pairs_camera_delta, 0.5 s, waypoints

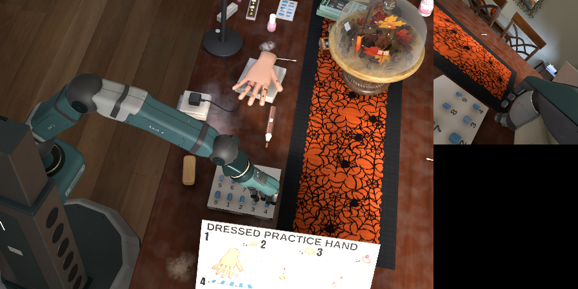R 124 149 1747, -2 58 81, 96 24 -15, 8, tips 15 31 124, 15 63 125, 7 44 74. Base. Camera 1615, 2 -58 -81

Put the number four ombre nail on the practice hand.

position x=+17 y=+13 z=+46 rotation rx=+0.1 ry=-0.5 rz=-1.5 grip=-1 thumb thumb_x=+0 thumb_y=+0 thumb_z=+0 index index_x=+0 index_y=-1 index_z=+0 middle middle_x=+0 middle_y=+0 middle_z=+0 | base forward=+0 left=+0 turn_left=+0.0
